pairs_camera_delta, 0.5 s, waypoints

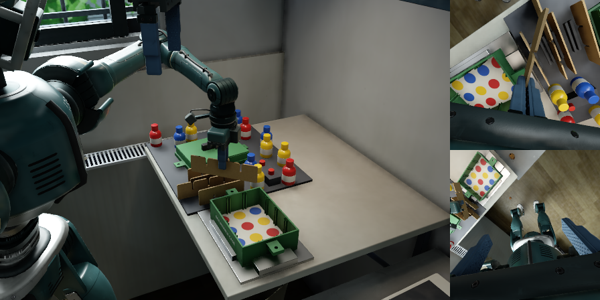R -93 -148 640, 1 87 49, -13 49 -86, 110. L -5 38 1129, 0 87 49, 32 -47 82, 2. Base. Camera 1597, -1 -87 -49

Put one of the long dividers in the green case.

R: position x=+0 y=+0 z=+0 | L: position x=+37 y=+49 z=-79 rotation rx=+0.4 ry=+29.6 rz=+16.5 grip=-2 | base forward=+0 left=+0 turn_left=+0.0
